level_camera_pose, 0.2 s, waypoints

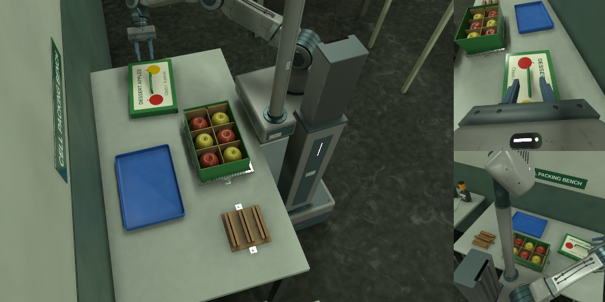R -335 1059 1172, 13 65 -75, -99 -1 -17, 42. Base. Camera 1205, 0 83 55, 100 0 0
R416765543513565425401499483042 B500500500

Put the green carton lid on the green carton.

R417773541513567427401500483042
